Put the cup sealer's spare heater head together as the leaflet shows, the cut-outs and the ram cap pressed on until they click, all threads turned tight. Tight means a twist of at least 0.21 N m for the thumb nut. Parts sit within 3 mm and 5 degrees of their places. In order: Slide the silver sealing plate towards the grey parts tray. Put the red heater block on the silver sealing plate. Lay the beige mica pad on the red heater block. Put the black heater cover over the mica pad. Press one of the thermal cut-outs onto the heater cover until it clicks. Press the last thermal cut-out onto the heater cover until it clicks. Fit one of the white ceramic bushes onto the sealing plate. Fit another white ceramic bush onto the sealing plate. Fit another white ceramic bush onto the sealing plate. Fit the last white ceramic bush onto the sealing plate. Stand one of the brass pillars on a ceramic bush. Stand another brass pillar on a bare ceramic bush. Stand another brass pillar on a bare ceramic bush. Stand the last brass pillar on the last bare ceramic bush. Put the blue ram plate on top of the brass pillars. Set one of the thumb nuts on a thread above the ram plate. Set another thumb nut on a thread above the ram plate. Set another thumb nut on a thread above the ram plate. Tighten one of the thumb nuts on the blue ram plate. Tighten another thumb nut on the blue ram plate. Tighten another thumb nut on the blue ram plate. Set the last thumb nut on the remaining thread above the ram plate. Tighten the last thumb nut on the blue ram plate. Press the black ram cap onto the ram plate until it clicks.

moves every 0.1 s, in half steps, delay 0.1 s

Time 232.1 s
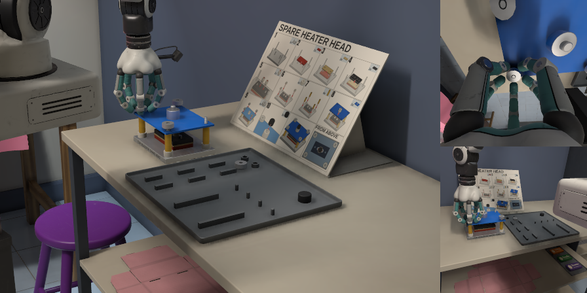C520 R451633679500600500447500415030t500477647i522493647m514518647r486519647l478493646e432493614

R500498498500574500500t500501500i495502500m497496500r503495500l504501500
R500498496500596500500t500502500i499501500m499499500r501498500l501500500
R500498496500606500500t500506498i493503497m496495497r504494497l505502497
R500500496500608500500t500511495i488505493m493491493r507491493l511504493
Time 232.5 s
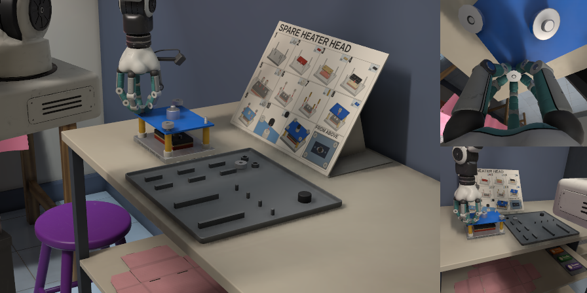C520 R451633679500600500409500459024t500479648i520493648m512516647r489515647l481494647e432493614

R498500496500608500500t500513493i484506491m491488491r509487491l515505491
R498498496500608500500i485505491
R498498496500610500500m492488493r508488492
R498498496500610502500t500511494m493488493
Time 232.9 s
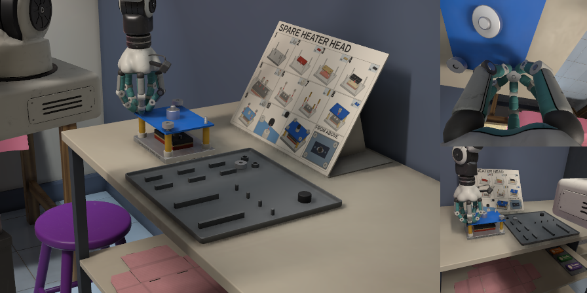C520 R452633679500600500407500537021t500481647i518494646m511516646r490514646l482494646e432493614

R498496496500608502500i486504492
R498496496500608500500
R498498496500608500500
R496496496500608500500
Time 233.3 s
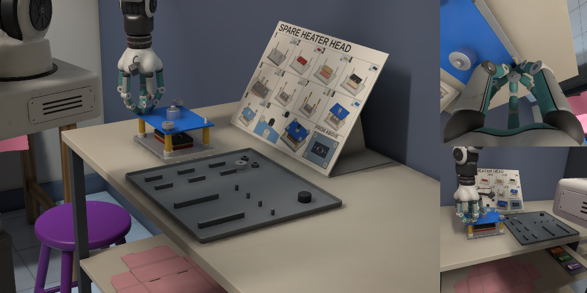C520 R452633679500600500463500593022t500481647i518494646m511516646r490515646l482494646e432493614

R496496496500608500500
R496498496500608500500
R496496496502608502500
R496496496502608502500
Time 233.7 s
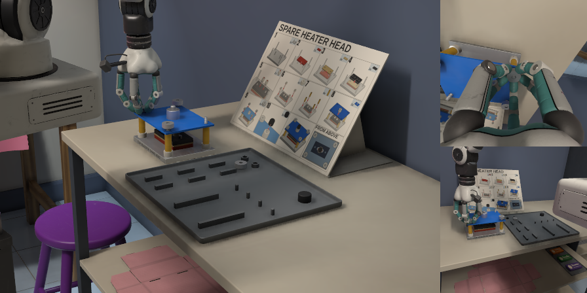C520 R452633679500600500540500591022t500481646i518494646m511516646r489515646l482495646e432493614

R498496496500610500500
R498496498500610500500
R496496498500608500500m494486493l513503493
R498496498502608502500
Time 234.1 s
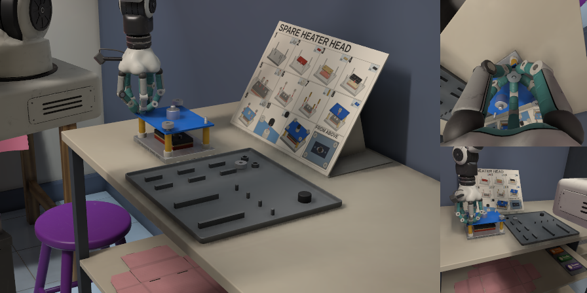C520 R452633679500600500594500534022t500481646i518494646m511516646r490515646l483495646e432493614

R498496498502608502500
R498496498500608500500
R498496498500608500500m492487492r507486492
R498496498500608500500
